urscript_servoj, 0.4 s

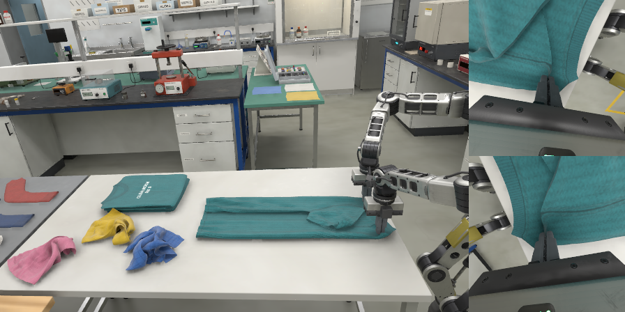R joints 89 28 -109 95 87 -71 -23, 444 -97 819, 0 1 -100, 100 1 0, 2. L joints 87 28 -105 95 86 -73 -21, 443 96 820, 0 0 -100, -100 -1 0, 2. Torso joints 380. Base. Camera 772 1069 1571, 13 -90 -42, -99 -11 -8
servoj([1.5562, 0.4838, -1.8974, 1.6643, 1.5218, -1.2331, -0.3941]) # right
rq_move(249) # right
servoj([1.5152, 0.4881, -1.8408, 1.6615, 1.4924, -1.2808, -0.3665]) # left
rq_move(250) # left
set_torso([0.380])
set_base([0.000, 0.000, 0.0000])

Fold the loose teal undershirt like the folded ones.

servoj([1.5527, 0.4794, -1.8975, 1.6542, 1.5246, -1.2329, -0.4001]) # right
rq_move(255) # right
servoj([1.5132, 0.4876, -1.8408, 1.6552, 1.4942, -1.2802, -0.3734]) # left
rq_move(254) # left
set_base([-0.068, 0.000, 0.0000])
